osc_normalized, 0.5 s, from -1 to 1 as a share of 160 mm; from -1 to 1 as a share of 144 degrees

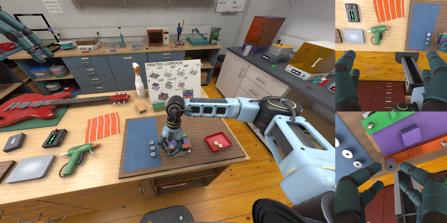R 373 -70 956, -26 12 -96, -42 -91 0, 29, tips 18 -23 131, 19 23 131, -19 22 131, -19 -22 131. L 476 304 1351, 0 0 -100, 0 -100 0, 112, tips 19 66 131, 19 -66 131, -19 -66 131, -19 66 131. Base. Head -10 45. Camera 134 -14 1448, 69 -12 -71, -17 -98 0

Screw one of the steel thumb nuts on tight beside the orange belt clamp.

[0.037, -0.096, -0.014, -0.004, 0.003, 0.440, 0.48, 0.000, 0.000, 0.000, 0.000, 0.000, 0.000, 0.000, 0.000, 0.000, 0.000, 0.000, 0.000, 0.000, 0.002, 0.000, 0.000, 0.000, 0.000, -1.00, 0.000, 0.000, 0.000, 0.000, 0.000, 0.000, 0.000, 0.000, 0.000, 0.000, 0.000, 0.000, 0.000, 0.000, 0.000, 0.000, 0.000]
